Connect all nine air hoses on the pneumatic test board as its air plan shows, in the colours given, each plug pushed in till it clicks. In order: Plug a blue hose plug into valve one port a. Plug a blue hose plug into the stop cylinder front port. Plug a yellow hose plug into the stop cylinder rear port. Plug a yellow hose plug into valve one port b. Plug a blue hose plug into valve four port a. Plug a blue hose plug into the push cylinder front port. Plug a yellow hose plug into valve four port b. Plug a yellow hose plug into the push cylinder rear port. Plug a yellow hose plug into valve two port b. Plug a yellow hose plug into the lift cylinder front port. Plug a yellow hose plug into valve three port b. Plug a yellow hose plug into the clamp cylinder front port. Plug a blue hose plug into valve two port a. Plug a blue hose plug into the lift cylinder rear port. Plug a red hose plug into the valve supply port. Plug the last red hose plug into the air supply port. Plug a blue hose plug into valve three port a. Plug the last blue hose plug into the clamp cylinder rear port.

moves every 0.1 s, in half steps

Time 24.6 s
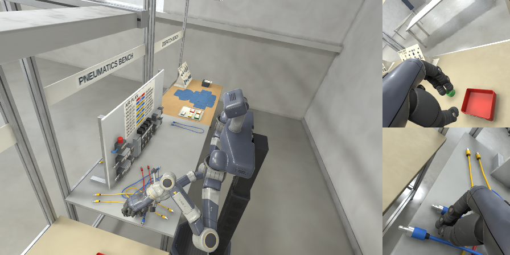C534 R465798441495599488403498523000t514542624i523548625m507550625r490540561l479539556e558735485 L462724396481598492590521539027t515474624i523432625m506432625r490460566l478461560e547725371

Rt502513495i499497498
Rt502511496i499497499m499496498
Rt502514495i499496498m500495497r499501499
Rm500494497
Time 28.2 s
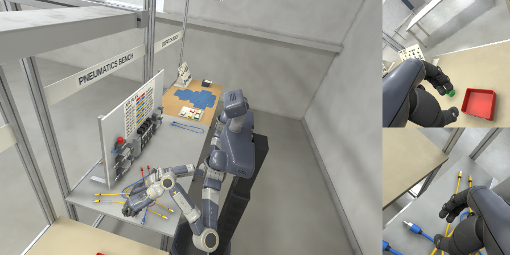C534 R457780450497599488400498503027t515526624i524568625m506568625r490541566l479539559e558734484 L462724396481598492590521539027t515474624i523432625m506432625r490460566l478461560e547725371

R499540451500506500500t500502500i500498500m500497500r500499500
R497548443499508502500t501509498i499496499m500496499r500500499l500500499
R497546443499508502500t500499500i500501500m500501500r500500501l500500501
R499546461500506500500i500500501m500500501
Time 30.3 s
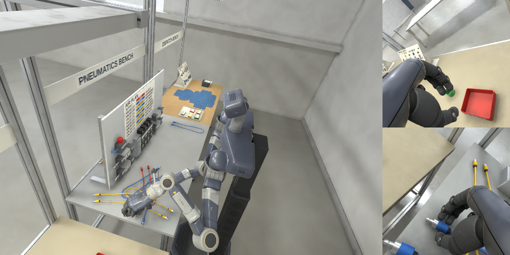C534 R456798443496599488400497510016t515531624i524562626m506562626r490540566l479539560e552733486 L462724396481598492590521539027t515474624i523432625m506432625r490460566l478461560e547725371

Rt500504500i499493499m500494499
Rt500499500i499498499m500494499
Rt500501499i499498499m500499499
Rt501512496i499495498m500497498r500500498l500500498
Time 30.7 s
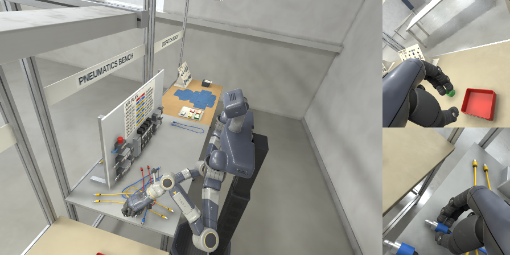C534 R456798443496599488400497510012t515530625i523558625m506558625r490540566l479539560e552733486 L462724396481598492590521539027t515474624i523432625m506432625r490460566l478461560e547725371

Rt502522492i499491497m500494496r500500497
Rt503526490i498488496m499489495l501500497
Rt503524491r500500497l501501497
Rr500500497
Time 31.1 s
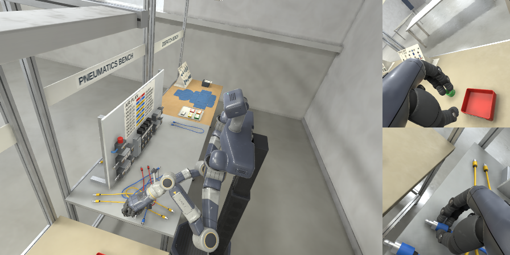C534 R456798443496599488400497510008t515535623i524558625m506559625r490540563l479539557e552733486 L462724396481598492590521539027t515474624i523432625m506432625r490460566l478461560e547725371

Ri498488495m500488494l501500498
Rr500500497l500500498
R503496502
R504484505t502516495i498493498m499491496r500500497l500500498
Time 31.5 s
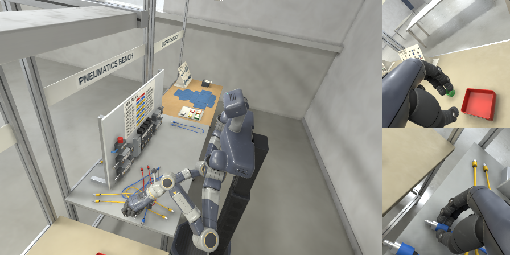C534 R456798443496599488400497510007t515535624i524556625m507559625r490540560l479540554e552733486 L462724396481598492590521539027t515474624i523432625m506432625r490460566l478461560e547725371

R503468509r500501497l500501498
R502444516l500501498
R505434518t501508497i499494498m499496499r499501498
R506454513t501509497i499493498m500496499r499501499l500501499
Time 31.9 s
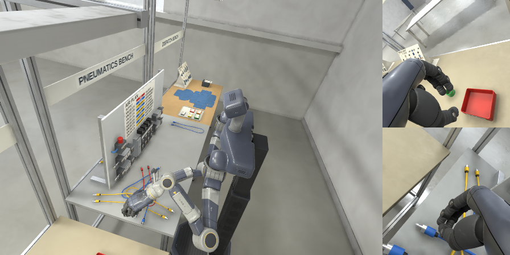C534 R457788445496599488401497510000t516544621i523553624m506552622r490541557l479541552e556733484 L462724396481598492590521539027t515474624i523432625m506432625r490460566l478461560e547725371

R504484505t499495503i501498501m500500503r500499509l500498508
Rt499496503
Rt499498503i500498501m500499502r500499508
Rt500502501i500498500
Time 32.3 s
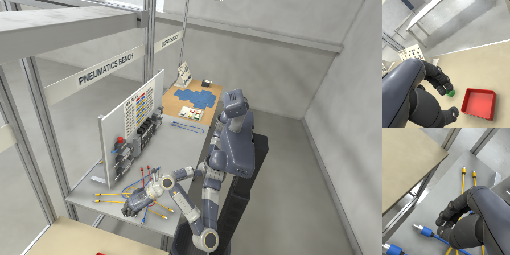C534 R457786446496599488400498510000t515540624i524552626m506552625r490540565l478539560e556733484 L462725396481598492590521539027t515474624i523432625m506432625r490460566l478461560e547725371

Rt501507497i499496498m500496498r499500500l501500500
R504484515t501505498i499498499m500498499
R507462536t500496499i501506500m500506499
R508460539t500487501i501513501m500512501
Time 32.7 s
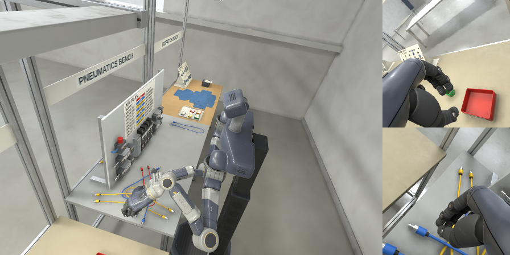C534 R457782449496599488401497510000t515541624i524552625m506552625r490540566l479539560e558734484 L462724396481598492590521539027t515474624i523432625m506432625r490460566l478461560e547725371

R504478522t500484501i500512500m500517501r501500500
Ri499512500m500512501
Rt500494500
hold
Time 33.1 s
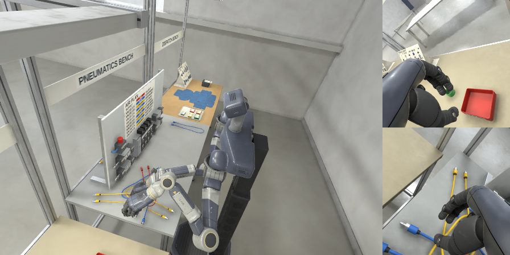C534 R458779452496599488400497510025t515526625i523566625m506567626r490540566l479539560e559735484 L462724396481598492590521539027t515474624i523432625m506432625r490460566l478461560e547725371

hold
R502520482500498500500
R500544467500496500500
R501554462500494500500e480492501
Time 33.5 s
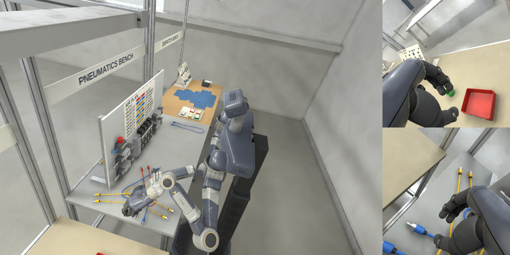C534 R457784448497599488400498508026t515526625i523567625m506568626r491540566l479539560e557734484 L462724396481598492590521539027t515474624i523432625m506432625r490460566l478461560e547725371

R499554468e477492502
R502548479499498502500e479496506
R503538492499498502500
R503528499
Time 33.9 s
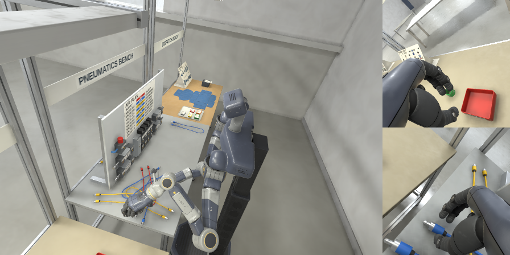C534 R457795443497599488400498505026t515526625i523567625m506568626r491540566l479539560e554733486 L462724396481598492590521539027t515474624i523432625m506432625r490460566l478461560e547725371

R503520502
R503510502
hold
hold
